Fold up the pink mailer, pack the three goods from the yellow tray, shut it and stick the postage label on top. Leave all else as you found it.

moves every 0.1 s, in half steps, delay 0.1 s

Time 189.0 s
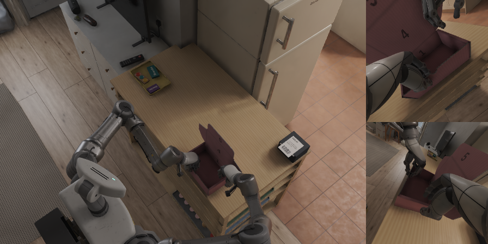C557 R545898428485599507467488593035t514525634i525576635m506577635r489544566e557807332 L505914452496600497411495454000t517456633i526443635m507445634r489453560e419859503

R557480426513566542500t498488500i500512500m501511500 Lt506459476
R558488429513566542500t498488500i500512500m500511500 Lt506459476
R554492436515568543500t498489500i500512500m500512500 Lt506459476
R543494460515570543500t498489500i500511500m500512500 Lt506459476
R534494486514570545500t498489500i500511500m500512500 Lt506459476
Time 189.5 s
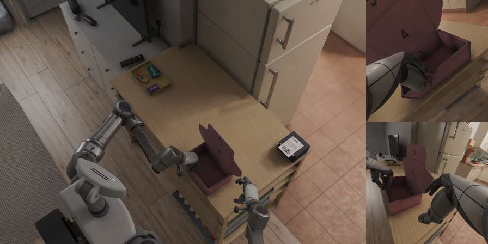C557 R559891412462584538535476590071t512508634i526595635m507595635r489543571e554819295 L505914452496600498412496453000t517456633i526443635m507445634r489453560e419859503

R533494509514572545500t498489499i500511500m500511500 Lt506459476
R535494522514576547500t498489499i500511500m500511500 Lt506459476
R530494531514566541500t499491499i499505500m500509500e484618499 Lt506459476
R518496540511552529500i500505500 Lt506459476
R500498557508538520500m500502500 Lt506459476
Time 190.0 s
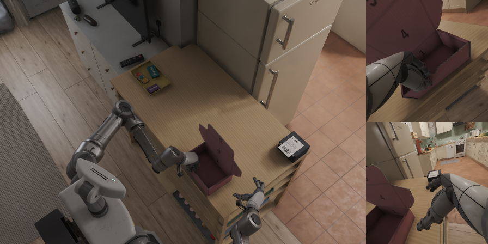C557 R568888417466563570587493548103t509491633i525610635m507612635r489543571e548847282 L505914452496600498412496453000t517456633i526443635m507445634r489453560e419859503

R481500569506526515500 Lt506459476
R466502569 Lt506459476
R455504557501504503500 Lt506459476
R449504533 Lt506459476
R446506509e495524515 Lt506459476
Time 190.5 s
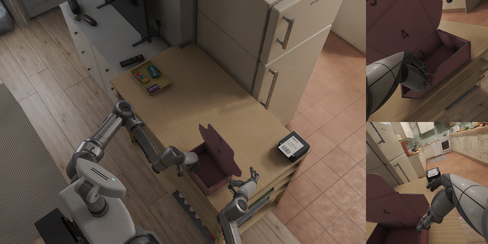C557 R561888433472557577594500534104t509490633i526613635m507613635r489543571e549864296 L505914452496600498412495454000t517456633i526443635m507445634r489453560e419859503

R451504490e493514496 Lt506459476
R453502476e489510482 Lt506459476
R452500473e488510479 Lt506459476
R447500476e489512483 Lt506459476
R444500485e491516495 Lt506459476
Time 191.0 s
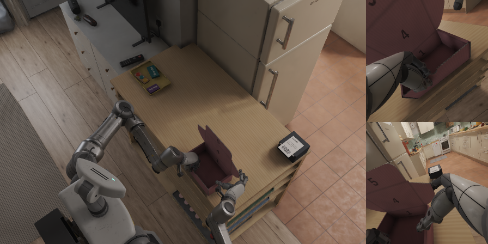C557 R548889429473557577594500533104t509490633i526613634m507613635r489543571e547868294 L505914452496600498412495454000t517456633i526443635m507445634r489453560e419859503

R439500498e494522511 Lt506459476
R440500514i500498501e497526528 Lt506459476
R445500526i500497501e498528542 Lt506459476
R456500538e501526553 Lt506459476
R462500548i501493502m500497501 Lt506459476
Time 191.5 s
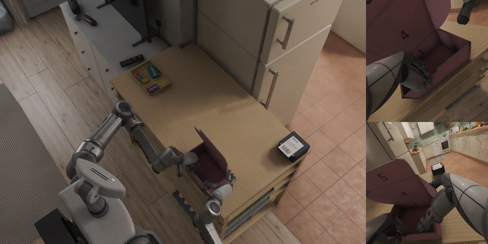C557 R534889430474557578595500532104t509490633i525618633m506615635r489543571e545875298 L505914452496600498412496454000t517457633i526443635m507445634r489453560e419859503

R474500557i502490503 Lt506459476
R488502559i502488504 Lt506459476
R504500556i503488504 Lt506459476
R518500546i502493502m500501500e510490539 Lt506459476
R524500534e510486527 Lt506459476
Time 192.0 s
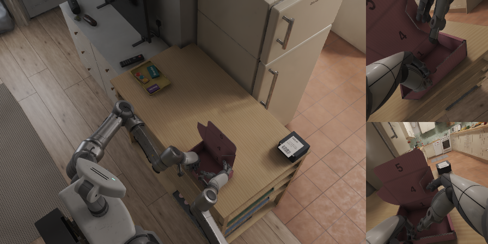C557 R532889444473557578594500533104t509490633i525608636m507612635r489543571e546880313 L505914453497600498412496453000t518456633i526442635m507445634r489453560e419859503

R526500524i501498500 Lt506459476
R521500513i500499500 Lt506459476
R513498506i500499501 Lt506459476
Ri499498501 Lt506459476
Ri499499500 Lt506459476
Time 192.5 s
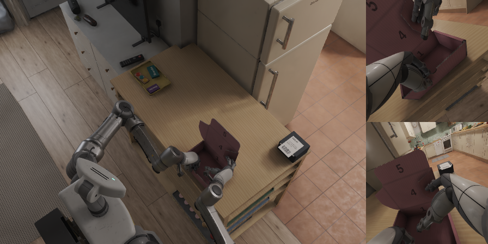C557 R537889448472557577594500534101t509490633i526603637m507612636r489543571e547877317 L505914453497600498412496453000t518456633i526442635m507445634r489453560e419859503

Ri499501499 Lt506459476
Ri500508498 Lt506459476
Ri500510498m501503499 Lt506459476
Lt506459476
Ri500508498m500501500 Lt506459476
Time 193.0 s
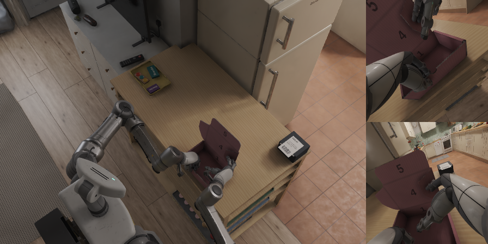C557 R537889448472557577594500534104t509490633i525608636m507613635r489543571e547877317 L505914453497600498412496453000t518456633i526442635m507445634r489453560e419859503

Ri500507497m500499500 Lt506459476
R497500501t501505501i500503499m500497500 Lt504466482i495517492m498516491
R490500503500492500500t501508501i500496500m500494500 L494514498t501486495i498507498m499506497
R480500502500484500500t502511501i501492500m500492500 L494510498t500501500i501500500m499500500
R475498479500488500500t502511500i501492499m500490500 L494506498i503500500m499500500
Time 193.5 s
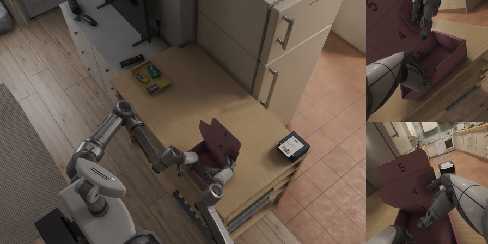C557 R536889449470557576593500537096t510496634i525607637m507610635r489543571e547877317 L505914452496600498412496453000t517456633i524441635m507444634r489453560e419859503

R479496451t502511500m500489500e499490453 L494502498t500501500i501500500m500499500
R495494433t502510500i500496499m500489500e499482434 L497494497t500500499i500500499
R517496425t502510500i500493500m500489500e497472421 L499490497t500501499i500498499m501497499
R537494417t502511500i500490500m500489500e496458406 L500482500t499506500i500494499m501492500r500501503
R547488410498498499500t502511500i500489500m500489500e494440399 L498474499t498511501i500489500m501488501r500501505
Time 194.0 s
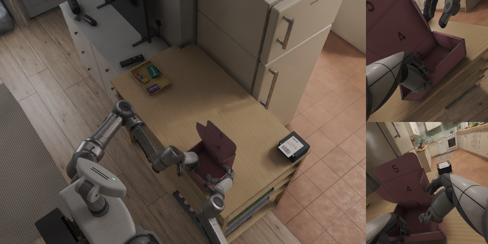C557 R536889433467557575592500540066t512512634i525596635m507593635r489543571e547873302 L505913452495600497412495454003t517460633i527439635m507442634r489453560e419858503

R535486427490496492500t502509500i500489500m500489500e502430427 L498454499t498512501i499487501m500487502r500501506
R518488453479492487500t501509500i500489500m500488500e515420469 L497434501t498512501i499488501m500487501r500501506
R503490472467486478500t501508500i500489500m500488500e528406503 L493438508499498497500t498511500i499490500m500488500r500501505
R496492482457484471500t501508500i500489500m500489500e535402527 L487452519496496494500t498511500i500490500m500488500r500502504
R486492491453484469500t501506500i500489500m500496500 L469466555486490487500t498511500i500489500m500488500r500502503
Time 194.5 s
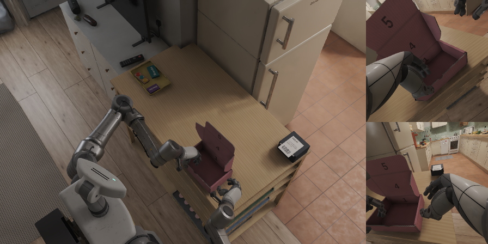C557 R543887418470574561588497547034t515526634i526579635m507575635r489543571e549853287 L504900453497600496412496453038t514476634i525422635m507423635r489455569e419850505

R476494502455484470500t500502500i500495500m500496500 L448474592474484476500t498511500i500489500m500489500
R459502522455484470500t500502500i500496500 L428482617467480468500t498511500i500489500m500489500
R447512539455482472500t500505499i500498499m500496499 L424486624462476464500t498511500i500489500m500489500e297480501
R438520553458484473500t500499500i500499500m500499500 L437488610462476464500t498511499i500489500m500489500e327474486
R435524560464486475500t500501500i500499500 L455488590465478465500t498511499i500489500m500489500
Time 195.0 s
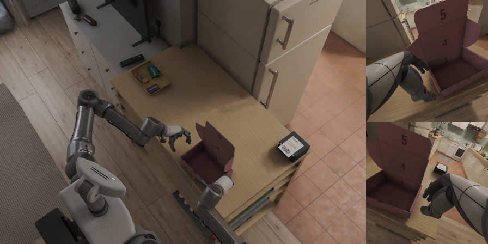C557 R534889421487597521578497562020t516532634i526569635m507569635r489543571e558839309 L490893479524593471421502438073t511493634i526404636m507405635r489457571e379846510

R438528559474490483500t500507498i499496499m500496499r500500498e496502649 L469490574467478468500t498511499i500490500m500489500
R443530557482494490500t500499500i500501500m500501500r500500501 L479490567467478468500t498511499i500489499m500489500
R445532555490496492500t500499500i500501500r500500501 L488490559469478468500t499509500m500491500
R448534554493498496500t499496501m500503501 L497494554472480471500
R462536538497498497500 L505496546478484478500
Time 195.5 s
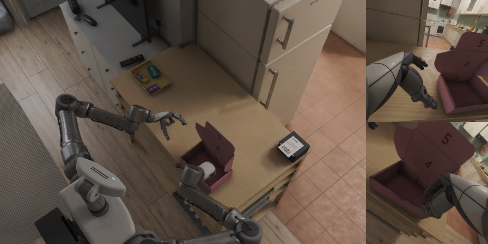C557 R519898437499600501574500568021t516532633i525570635m507569635r489543571e557841346 L485889498556568454436502424104t509509633i526388635m507389636r489457571e353846504

R479534518 L512498538484488484500
R493532502e492520510 L520496528492494491500
R499530496e496518501 L525496521
R499530496e496520499 L529498520
R499528497503500499500e496520499 L531500521
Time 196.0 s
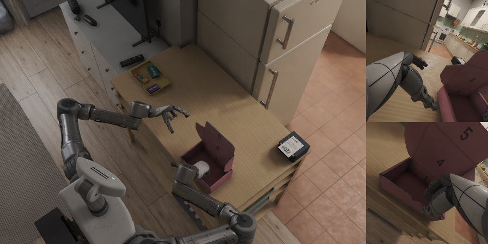C557 R515907441501600500573500568022t515531634i525570635m507570635r489543572e553848355 L490888507566557451441500419104t509510633i526388635m507387635r489457571e353853503

R500528500 L533498522
R501526498 L532498519
R501516496 L521498512
hold
hold
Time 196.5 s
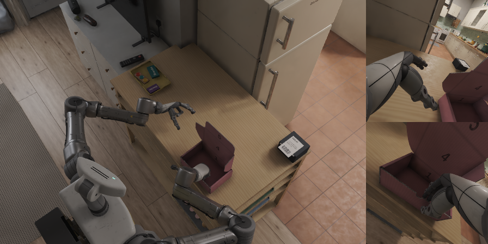C557 R515914441501600501573499568022t515531634i525570635m507570635r489543572e552853355 L498889513566557451441500419104t509510633i526388635m507387635r489457571e361853505

hold
R499498497
hold
R501498496 L501498496
R502498494 L502498494
hold
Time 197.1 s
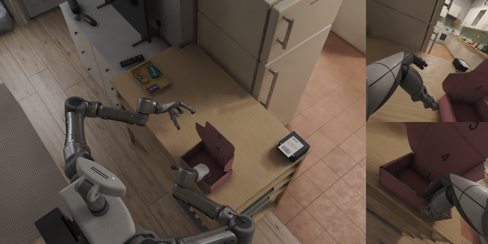C557 R515913441501600501573499568022t515531634i525570635m507570635r489543572e552853354 L498889513566558452441500419104t509510633i526388635m507387635r489457571e362853505

L499498496
hold
hold
Rt500502500i500498500m500497500 L511498491
Rt501504500i500496500m500495500 L522498484
Rm500495500 L528498480
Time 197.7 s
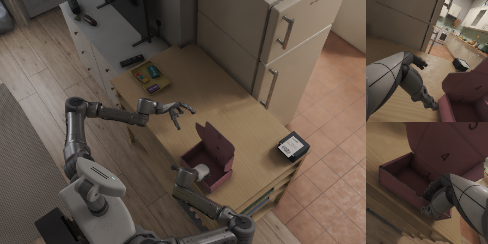C557 R515913441501600501573499568021t515532634i525569635m507569635r489543572e552853354 L499889512566558452441500419104t509510633i526388635m507387635r489457571e363854505

Rt500503500i500496500m500495500 L525498481
Rt500503500i500496500m500495500 L521496482
Ri500496500m500495500 L517496480
R499498497499500502500t500503500i500496500m500495500 L516496478
R503498499497498503500t500503500i500496500m500495500 L513498479
